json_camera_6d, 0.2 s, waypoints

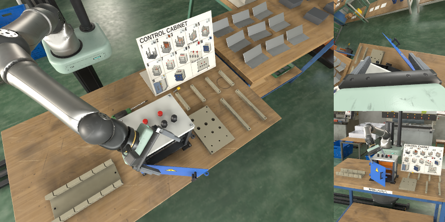R -2 137 511, 75 43 51, -50 86 2, 110. Base. Camera 750, 2 -47 -88
{"arm": {"position": [-0.002, 0.137, 0.511], "rotation": [0.435, 0.271, -0.859, -0.505, 0.863, 0.016], "gripper": 0.110}, "base": [0.000, 0.000, 0.000]}

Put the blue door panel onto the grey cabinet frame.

{"arm": {"position": [-0.002, 0.140, 0.510], "rotation": [0.430, 0.269, -0.862, -0.532, 0.847, -0.001], "gripper": 0.110}, "base": [0.000, 0.000, 0.000]}
